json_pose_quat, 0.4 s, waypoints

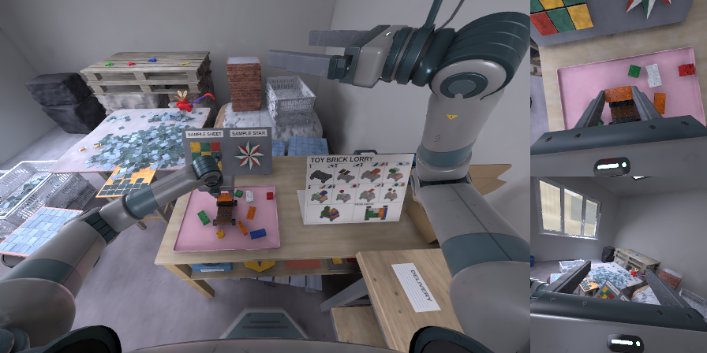R 552 -61 630, 64 76 -7, 77 -64 9, 128. L 603 181 86, 33 1 -94, 3 -100 0, 62. Head 0 47. Camera 135 0 712, 68 0 -73, 0 -100 0
{"right": {"position": [0.552, -0.061, 0.630], "rotation": [0.261, -0.650, -0.338, -0.629], "gripper": 0.128}, "left": {"position": [0.603, 0.181, 0.086], "rotation": [0.001, -0.985, -0.014, -0.170], "gripper": 0.062}, "head": [0.001, 0.822]}

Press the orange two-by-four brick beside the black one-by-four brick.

{"left": {"position": [0.602, 0.180, 0.069], "rotation": [0.001, -0.985, -0.013, -0.171], "gripper": 0.052}}
